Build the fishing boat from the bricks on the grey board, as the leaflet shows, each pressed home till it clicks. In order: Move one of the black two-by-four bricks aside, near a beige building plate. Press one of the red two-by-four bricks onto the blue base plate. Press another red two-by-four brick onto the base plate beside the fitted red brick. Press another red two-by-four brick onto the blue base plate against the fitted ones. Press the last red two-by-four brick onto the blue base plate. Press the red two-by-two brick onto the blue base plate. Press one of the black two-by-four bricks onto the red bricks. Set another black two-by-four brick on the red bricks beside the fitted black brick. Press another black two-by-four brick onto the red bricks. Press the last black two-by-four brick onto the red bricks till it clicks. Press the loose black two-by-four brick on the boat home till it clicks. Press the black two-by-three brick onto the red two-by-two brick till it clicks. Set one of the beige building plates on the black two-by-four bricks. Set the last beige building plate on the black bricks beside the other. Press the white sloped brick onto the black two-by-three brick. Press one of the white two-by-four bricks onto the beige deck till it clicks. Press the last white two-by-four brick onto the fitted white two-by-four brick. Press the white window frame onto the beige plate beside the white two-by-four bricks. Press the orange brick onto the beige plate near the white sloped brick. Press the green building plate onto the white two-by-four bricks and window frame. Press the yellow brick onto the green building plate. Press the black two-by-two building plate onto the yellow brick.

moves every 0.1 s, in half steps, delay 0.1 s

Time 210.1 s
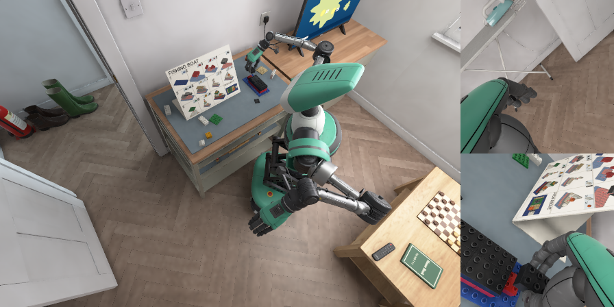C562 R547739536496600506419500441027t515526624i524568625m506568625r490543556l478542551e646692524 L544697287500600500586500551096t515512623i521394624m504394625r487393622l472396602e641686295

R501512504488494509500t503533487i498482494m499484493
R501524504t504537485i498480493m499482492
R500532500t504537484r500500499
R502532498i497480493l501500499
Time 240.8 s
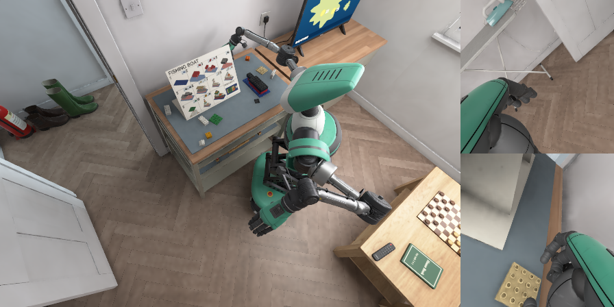C562 R502748558500600500410500456033t515514610i515580611m506543574r490540566l478539559e594706530 L544697287500600500586500551096t515512623i521394624m504394625r487393622l472396602e642686295

R501536504498500502500
R500534502
R502532502
R500524500
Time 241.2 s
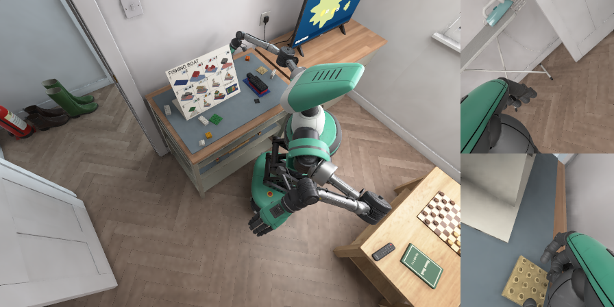C562 R502755559498600499410498456034t515513610i515580611m506543574r490540566l478539559e595708530 L544697287500600500586500551096t515512623i521394624m504394625r487393622l472396602e641686295

R500516500
R500508500
hold
hold
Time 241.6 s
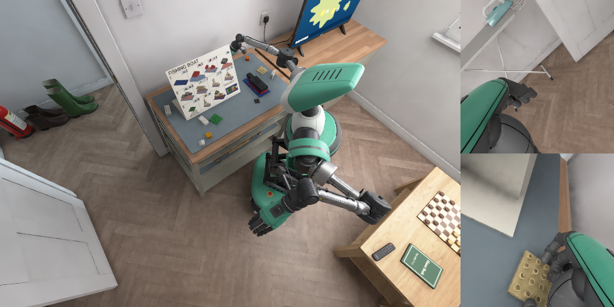C562 R502759559498600499410498456034t515513610i515580611m506543574r490540566l478539559e594709529 L544697287500600500586500551096t515512623i521394624m504394625r487393622l472396602e641686295

Rt500503497
Rt501508496
Rt501507499
Rt500501502i501495499m500500499r500500499l501500499
Rt499501502i501494499m500500497r500501498l501500498
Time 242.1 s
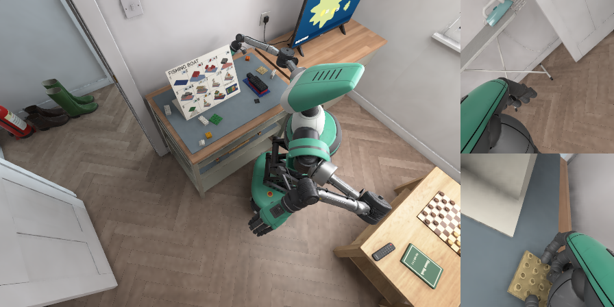C562 R503759559498600499410498456029t516518609i515580611m506543574r490540566l479539559e595709529 L544697287500600500586500551096t515512623i521394624m504394625r487393622l472396602e641686295

Rt499502499i501493497r500500497l500500497
R500498500t500504499m500500497r500500497
R500494500t501506498i501494498m500500497r500500497l500500498
R500486500t501507498l501501498
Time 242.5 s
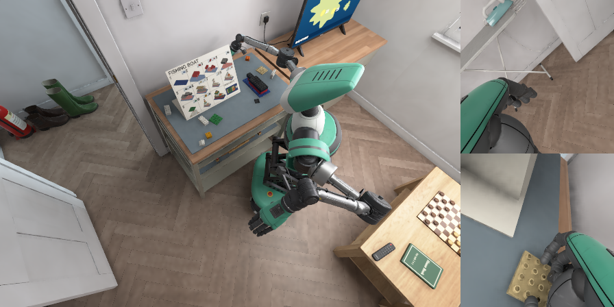C562 R502758559499600499410498456030t515516609i516578610m506543570r490540562l478539556e594709529 L544697287500600500586500551096t515512623i521394624m504394625r487393622l472396602e641686295

R502480500t501508498i501493498m500500497r500501498
R502476500i501492498m500501498r500501498l500501498
R500470500t500509498m500501498r500501498
R500464500i501491498m500501498r500501498
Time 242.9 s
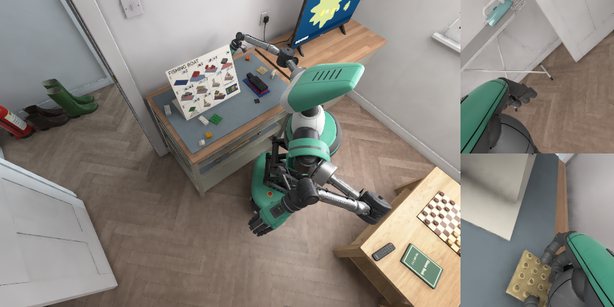C562 R503754559498600499410498456030t516516609i516578610m506544567r490541560l479541554e595707530 L544697287500600500586500551096t515512623i521394624m504394625r487393622l472396602e641686295

R500476500t501510497i502490497l500500499
hold
Rt501512497i502489497m500500498r500501498l500501499
Ri502488496l500501499
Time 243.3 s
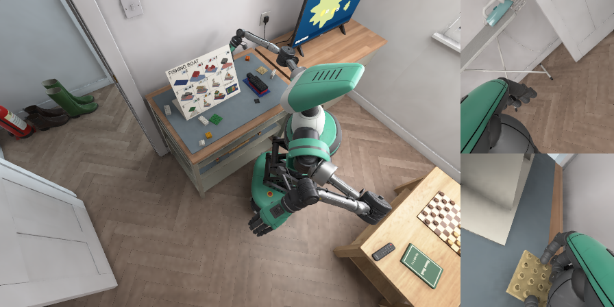C562 R503750559498600499410498456030t516517609i516578610m506544565r490542558l478541553e595707530 L544697287500600500586500551096t515512623i521394624m504394625r487393622l472396602e641686295

R502496498
R507480492
R518462486500498500500
R540454467500496500500
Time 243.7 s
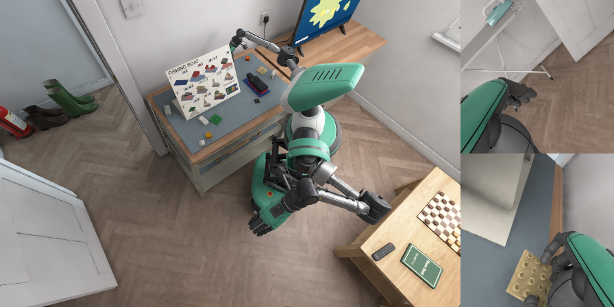C562 R504747558498600499410498456030t516517609i516578610m506544564r490543557l478542552e597705530 L544697287500600500586500551096t515512623i521394624m504394625r487393622l472396602e641686295

R563456448500494500500
R580466434500492500500t501513497m500501499r499501499l500500499
R589478426500492498500
R594488421500492498500e610468489
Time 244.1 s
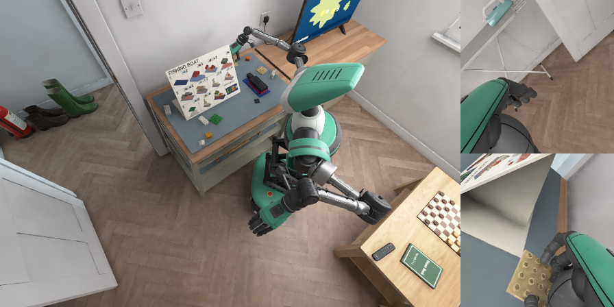C562 R520739545499600500413499451030t516517609i516578610m506545563r490543556l478542551e619699532 L544697287500600500586500551096t515512623i521394624m504394625r487393622l472396602e641686295

R594494419498492498500
R594498419498492498500
R596500421498490498500
R596500421498490498500
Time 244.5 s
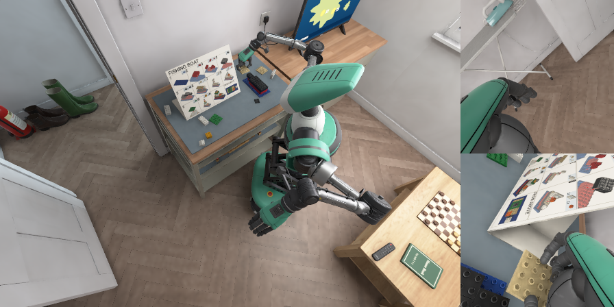C562 R538738530499600501415500447030t516517609i516578610m506545563r489543556l478542551e642693526 L544697287500600500586500551096t515512623i521394624m504394625r487393622l472396602e641686295

R594500421498492498500
R588500424500492498500
R578504433500492498500
R557516451498494498500
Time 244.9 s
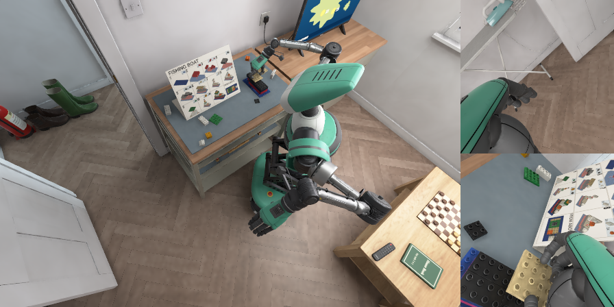C562 R558738514499600501419500442030t516517609i516578610m506545563r489543556l478542551e660689514 L544697287500600500586500551096t515512623i521394624m504394625r487393622l472396602e641686295

R533524473498496498500
R514518489
hold
R502502500
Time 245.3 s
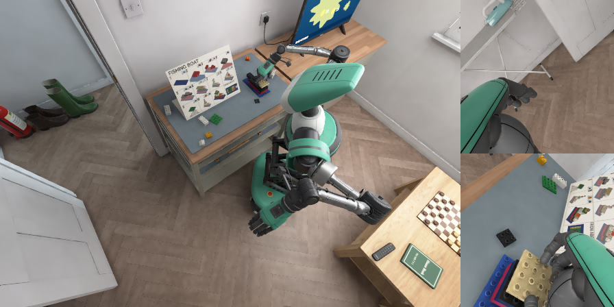C562 R564742508500600500420500440030t516517609i516578610m506545563r489543556l478542551e664689510 L544697287500600500586500551096t515512623i521394624m504394625r487393622l472396602e641686295

hold
hold
R498502500511500502500
R498506500519500502500
